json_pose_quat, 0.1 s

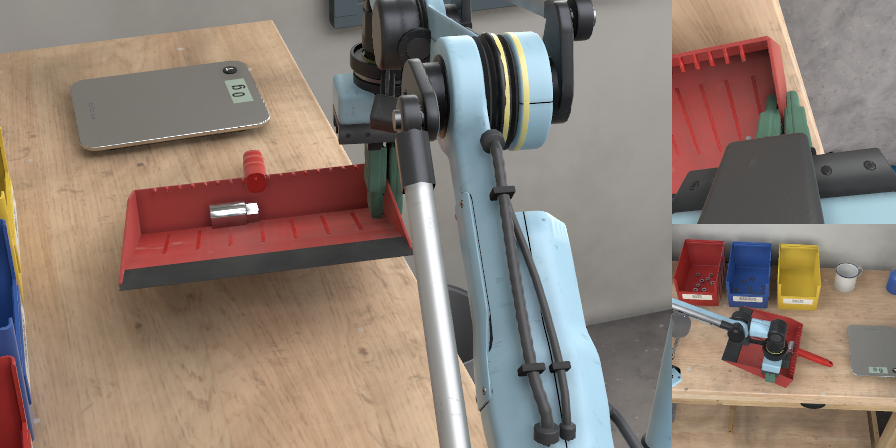R 318 -425 65, -2 7 -100, -81 -59 -2, 7. Camera -83 372 656, 41 -71 -57, -87 -49 -1
{"arm": {"position": [0.318, -0.425, 0.065], "rotation": [0.024, -0.892, 0.451, 0.026], "gripper": 0.007}}

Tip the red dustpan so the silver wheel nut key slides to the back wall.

{"arm": {"position": [0.318, -0.425, 0.069], "rotation": [0.032, -0.892, 0.451, 0.027], "gripper": 0.000}}
